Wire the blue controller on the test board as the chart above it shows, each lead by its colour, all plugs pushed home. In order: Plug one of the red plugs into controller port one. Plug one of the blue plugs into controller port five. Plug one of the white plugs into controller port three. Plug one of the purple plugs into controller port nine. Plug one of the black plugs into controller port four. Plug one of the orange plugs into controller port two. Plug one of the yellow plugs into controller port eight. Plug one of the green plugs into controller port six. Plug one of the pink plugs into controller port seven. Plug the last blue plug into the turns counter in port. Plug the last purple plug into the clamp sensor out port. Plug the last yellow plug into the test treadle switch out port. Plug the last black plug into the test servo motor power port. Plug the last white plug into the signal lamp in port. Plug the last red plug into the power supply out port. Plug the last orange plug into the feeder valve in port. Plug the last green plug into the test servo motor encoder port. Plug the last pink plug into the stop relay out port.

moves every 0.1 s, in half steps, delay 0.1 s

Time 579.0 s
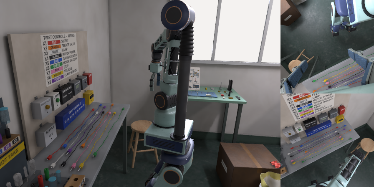C518 R528606609501600500463501407138e546509527

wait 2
Re511500502
hold
Re517502503
Re523504505
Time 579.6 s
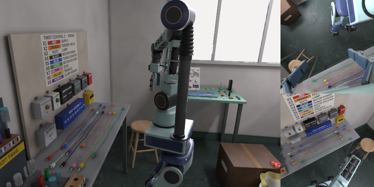C518 R529606609501600501463501407138e548509527

Re523504505
Re522502506
Re525502506
hold
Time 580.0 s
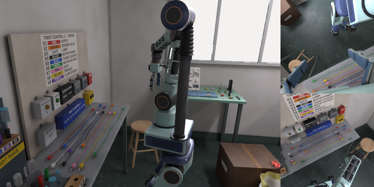C518 R528606609501600501463501407138e552510528

Re510502504
hold
hold
hold
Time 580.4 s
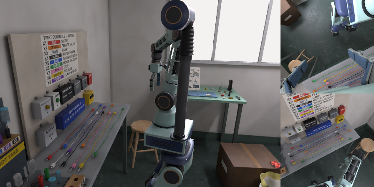C518 R528606609501600501463501407138e555510529

B500499501
B501496502
B501491504
B502487506
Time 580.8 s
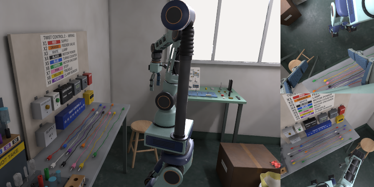C518 R528606610501600501463501407138e555510529

B503483508
B503480510
B504477511
B504474513
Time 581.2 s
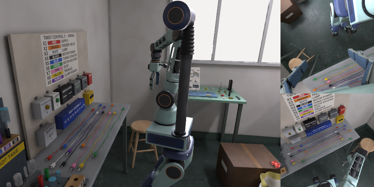C518 R528606617501600501466501406138e556510537

B505471514
B505468516
B506466517
B506465517
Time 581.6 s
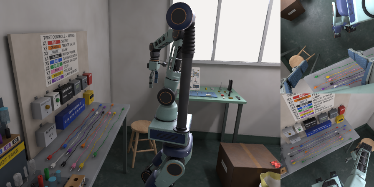C518 R526606630501600501470501405138e558510550

B506464517
B506463518
B506463518
B506463518
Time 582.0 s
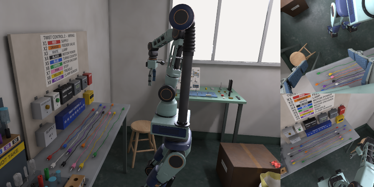C518 R524606645501600501476501403138e560510566

B506463519
B506465518
B506466517
B506467516
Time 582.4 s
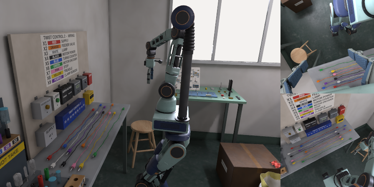C518 R521606659501600501481501402138e561510583

B505469515
B505472514
B504474513
B504477511
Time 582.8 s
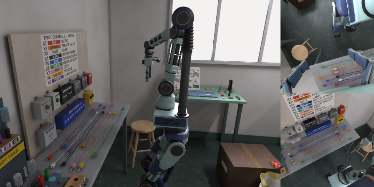C518 R517606671501600501486501401138e561510597

B503481509
B502485507
B502488506
B501492504
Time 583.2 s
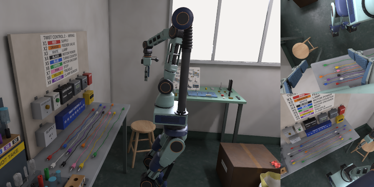C518 R515606678501600501488501401138e561510607

B501496502
hold
hold
hold
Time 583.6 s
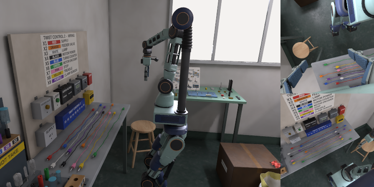C518 R515606680501600501489501401138e561510609

R497500501500500500460
R485506505501504503460
R466514510501508506460
R441524508501516510460
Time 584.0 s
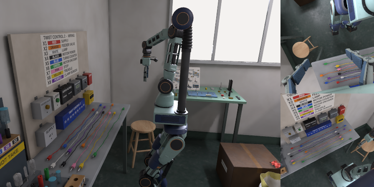C518 R512607680499600501486501401120e560510609

R420532507502522515460
R409538507506526518460
R406540508506526518460
R404542507507526519460
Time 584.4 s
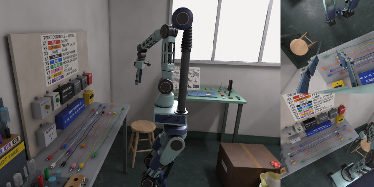C518 R495614682489599504470501405063e547509611

R401542507509528520471
R403540506509528520500
R403540506509528520500
R401542507510526518500
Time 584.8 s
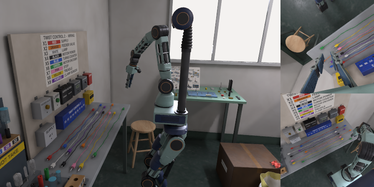C518 R470625683476596515449500414027e528511612

R406540508511526516500
R403540508513528517500
R403540508513528517500
R404540507514526516500
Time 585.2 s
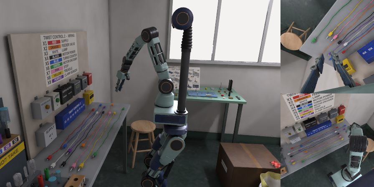C518 R452633685470592527434501425027e516514611

R401540507515526514500
R403540508515526514500
R403540508517526515500
R405540509516526512500e394588428
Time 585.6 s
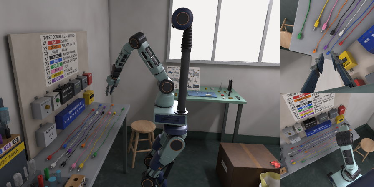C518 R430642687469585542420500440027e496524606

R401540507517528511500e391616409
R400540506520528510500e401638406
R404542507520526510500e413660409
R417548505518524509500e432670423
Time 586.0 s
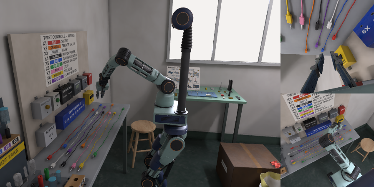C518 R409651689474576559409501458027e473548588

R433556506516524508500e453670443
R454566502516520508500e470658461
R473568502515516507500
R486554500511512505500
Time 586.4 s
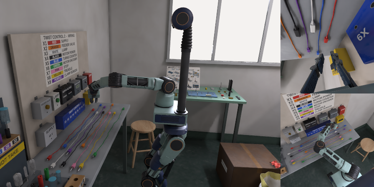C518 R397665690481568571403501474027e461585575

R493536500506508501500
R497516501
hold
hold
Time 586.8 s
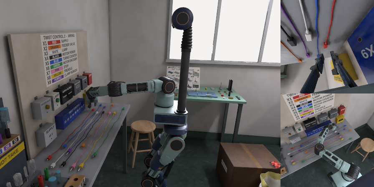C518 R395671690484564575402500479027e461600574

hold
R498508503500502500504
R496518507
R496528510
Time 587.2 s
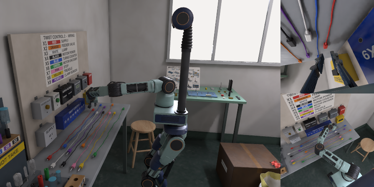C518 R395672691485565575402500480030e460601574

R496532510
R496532507
R498528503
R500522500
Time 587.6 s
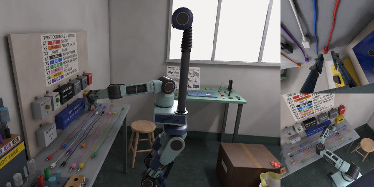C518 R394679693485564575402500480031e460605577

R499514497
R498506499
R500502500
hold
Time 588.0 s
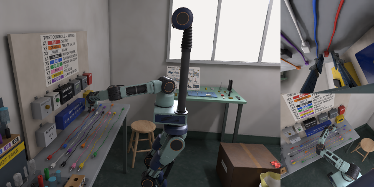C518 R394682692485564575402500480031e460608578

R500500500500500500469
hold
hold
hold
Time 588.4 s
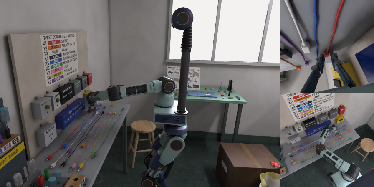C518 R394682692485564575402500480015e460608578

hold
hold
hold
hold
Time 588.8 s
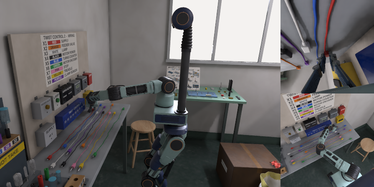C518 R394682692485564575402500480015e460608578

R506488499500498500500
R511472497500496500500
R517448492500490500500
R525432487500486500500
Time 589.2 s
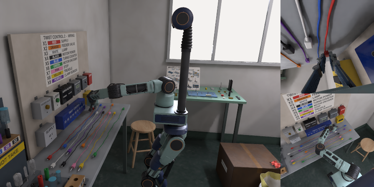C518 R396677692483564575403500477015e460604576

R529422468500484500500
R529422452500482500500
R527422437500480500500
R526422431499478497500
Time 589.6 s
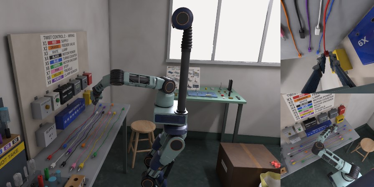C518 R402660684472564571407499464015e464579570

R527422430499478497500
R526424431501478498500
R525424429500476500500
R523428429500478500500
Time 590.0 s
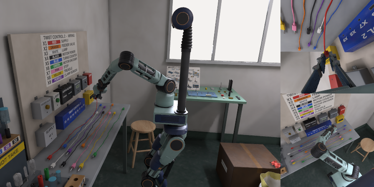C518 R408641666458564564416500445015e484546566

R515446422500478500500
R505472416501478498500
R492502410501478498500
R484524403500476500500
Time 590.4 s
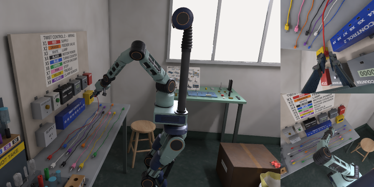C518 R410634650449564557426500433015e496536563

R482534400500476500500
R480534399500476500500
R480536399498476499500
R482536400498476499500
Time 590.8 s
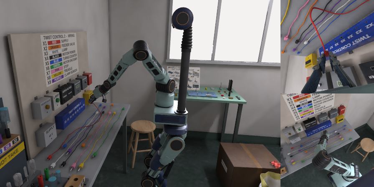C518 R406641627439564547439501421015e501535559

R481536397497476501500
R481536397499476502500
R483536398500476500500
R483536398500476500500
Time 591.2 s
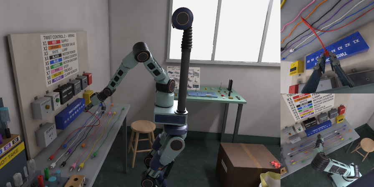C518 R402649604432564535454500411015e502537555

R481534401498476499500
R477536411498476499500
R468538433500476500500
R462542458500478500500
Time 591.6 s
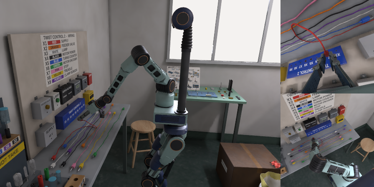C518 R398657584427564523471500404015e500541551

R454542483498478499500
R452538501498480499500
R461528506497486501500
R475518506497490501500
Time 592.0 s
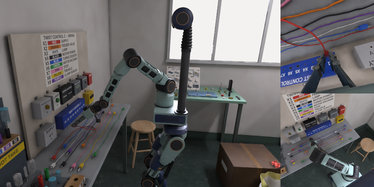C518 R388666580424564512485500401015e488546558

R488508504
R496502502
hold
hold
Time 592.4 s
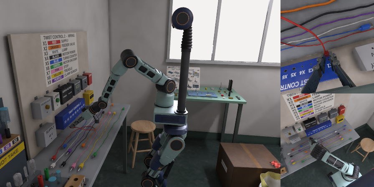C518 R386668581424564509488499401015e484548563

R493494503
R488488504
R482486506
R481488505
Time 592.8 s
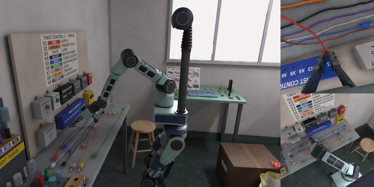C518 R384666582424564509488499401015e484547564

R481494505
R482498503
R477500502
R475500503
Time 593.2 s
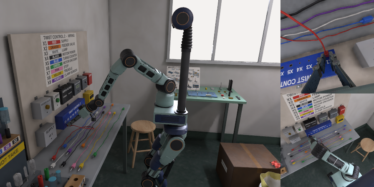C518 R380665582424565509488500401015e482548565

R472500504
R470500503501500503500
R477500502
R477500502
